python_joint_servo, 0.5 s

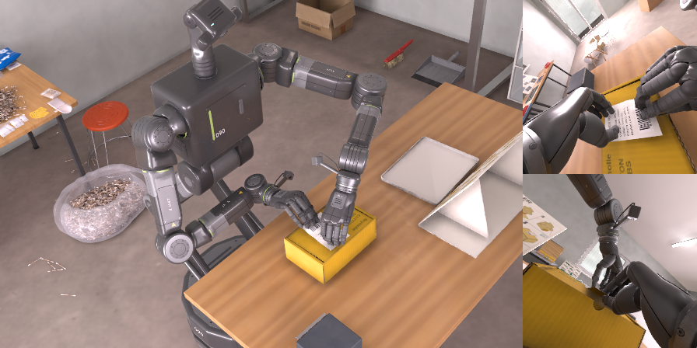R joints 24 20 -78 116 -74 -83 81, 413 -13 103, 88 -3 -47, 47 -1 88, 0, tips 15 39 124, 21 50 126, 4 51 125, -12 45 121, -28 49 109. L joints 81 26 -83 91 87 -55 -15, 488 -15 103, 0 0 -100, -25 97 0, 25, tips 16 -30 123, 21 -69 125, 4 -70 125, -12 -73 122, -27 -75 109. Torso joints 266. Base. Camera 1273 -872 1381, -58 47 -66, 70 71 -11
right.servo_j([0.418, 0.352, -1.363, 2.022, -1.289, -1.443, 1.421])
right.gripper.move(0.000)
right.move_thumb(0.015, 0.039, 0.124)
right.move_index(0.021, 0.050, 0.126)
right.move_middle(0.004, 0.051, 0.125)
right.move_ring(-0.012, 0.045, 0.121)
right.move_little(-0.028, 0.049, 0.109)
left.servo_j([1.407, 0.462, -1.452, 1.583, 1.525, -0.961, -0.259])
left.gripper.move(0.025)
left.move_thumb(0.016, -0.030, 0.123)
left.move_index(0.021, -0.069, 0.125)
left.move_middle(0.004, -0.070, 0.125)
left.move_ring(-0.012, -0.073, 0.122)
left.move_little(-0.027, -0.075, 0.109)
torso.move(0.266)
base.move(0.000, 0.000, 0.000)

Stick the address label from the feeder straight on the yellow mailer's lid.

right.servo_j([0.418, 0.351, -1.363, 2.021, -1.288, -1.444, 1.422])
right.move_thumb(0.017, 0.054, 0.119)
right.move_index(0.020, 0.041, 0.121)
right.move_middle(0.004, 0.048, 0.124)
right.move_ring(-0.011, 0.041, 0.119)
left.servo_j([1.398, 0.505, -1.464, 1.716, 1.458, -0.951, -0.149])
left.gripper.move(0.036)
left.move_thumb(0.015, -0.022, 0.125)
left.move_index(0.021, -0.073, 0.126)
left.move_middle(0.004, -0.072, 0.126)
left.move_ring(-0.012, -0.072, 0.122)
